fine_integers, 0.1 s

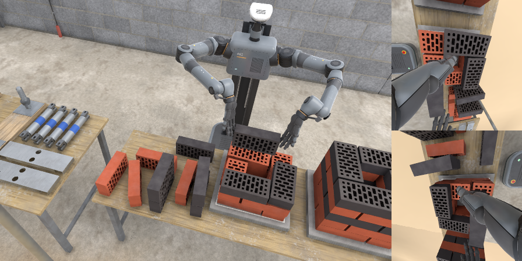R 665 8 458, 68 70 -20, -9 -18 -98, 27, tips 58 103 74, 33 141 99, 6 153 101, -23 154 82. L 675 230 454, 64 -73 -22, 12 -18 98, 28, tips 58 -103 74, 33 -143 97, 6 -153 101, -23 -154 83. Base. Camera 1698 -11 1455, -68 -13 -72, -24 97 5
66521,843,45847,-16965,6245,-5986,2735,5807,10296,7364,3306,14076,9923,560,15285,10136,-2307,15398,8243,67462,22999,45416,17159,6172,5358,2808,5796,-10300,7395,3330,-14252,9660,560,-15262,10146,-2305,-15388,8272,0,0,0

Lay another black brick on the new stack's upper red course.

66226,7636,47054,-15806,7219,-5679,2769,5816,10294,7361,3321,14350,9535,560,15329,10065,-1927,12056,11546,67309,26490,46522,16086,6994,5241,2850,5804,-10295,7397,3323,-14201,9682,560,-15262,10145,-1941,-12009,11565,-1,0,-1
